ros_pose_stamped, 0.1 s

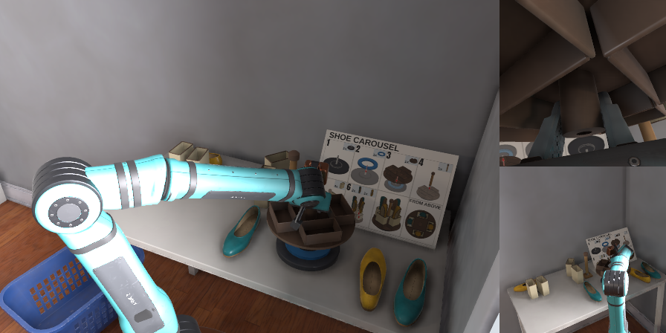R 411 -322 154, 64 -7 -77, 12 99 0, 34. Camera -599 -334 925, 83 17 -53, 20 -98 0
pose: {position: {x: 0.4108, y: -0.3219, z: 0.1545}, orientation: {x: 0.056, y: 0.938, z: -0.019, w: 0.342}}
gripper: {position: 0.0343}

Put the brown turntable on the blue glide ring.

pose: {position: {x: 0.4109, y: -0.3227, z: 0.1496}, orientation: {x: 0.058, y: 0.938, z: -0.020, w: 0.341}}
gripper: {position: 0.0228}
